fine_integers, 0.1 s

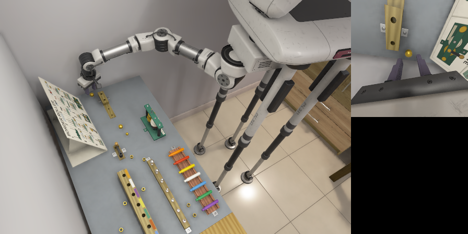R 845 -296 45, 11 -14 -99, 79 62 0, 37. Base. Camera 761 652 1056, -25 -54 -81, -95 29 10
84545,-29551,4539,13020,26858,-1145,3682,0,0,0

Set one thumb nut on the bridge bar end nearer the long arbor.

84583,-29639,3038,14077,26350,-1236,3682,1,-1,-1
